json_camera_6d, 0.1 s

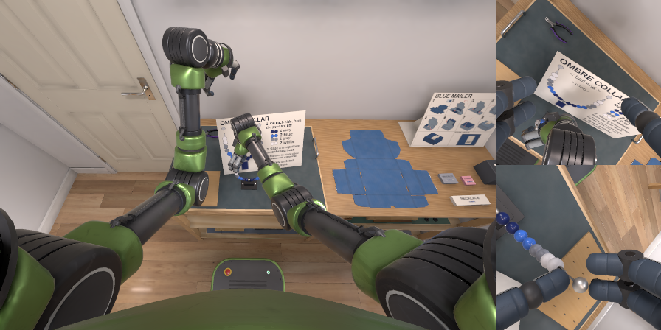R -52 21 895, -28 85 45, -39 33 -86, 13, tips 0 -16 129, 12 14 130, -12 15 130. L -89 -270 663, -7 10 99, 82 -56 12, 72, tips 0 45 145, 12 -43 147, -12 -44 146. Base. Camera 1769, 0 -50 -87
{"right": {"position": [-0.052, 0.021, 0.895], "rotation": [0.876, 0.416, -0.243, -0.393, 0.326, -0.859], "gripper": 0.013, "thumb": [0.000, -0.016, 0.129], "index": [0.012, 0.014, 0.130], "middle": [-0.012, 0.015, 0.130]}, "left": {"position": [-0.089, -0.270, 0.663], "rotation": [-0.571, -0.820, 0.041, 0.818, -0.564, 0.115], "gripper": 0.072, "thumb": [0.000, 0.045, 0.145], "index": [0.012, -0.043, 0.147], "middle": [-0.012, -0.044, 0.146]}, "base": [0.000, 0.000, 0.000]}

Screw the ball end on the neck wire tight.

{"right": {"position": [-0.048, 0.019, 0.896], "rotation": [1.000, -0.028, 0.011, 0.022, 0.413, -0.910], "gripper": 0.007, "thumb": [0.000, -0.012, 0.129], "index": [0.012, 0.010, 0.130], "middle": [-0.012, 0.011, 0.131]}, "left": {"position": [-0.090, -0.270, 0.663], "rotation": [-0.571, -0.820, 0.041, 0.818, -0.564, 0.115], "gripper": 0.072, "thumb": [0.000, 0.045, 0.145], "index": [0.012, -0.043, 0.147], "middle": [-0.012, -0.044, 0.146]}, "base": [0.000, 0.000, 0.000]}
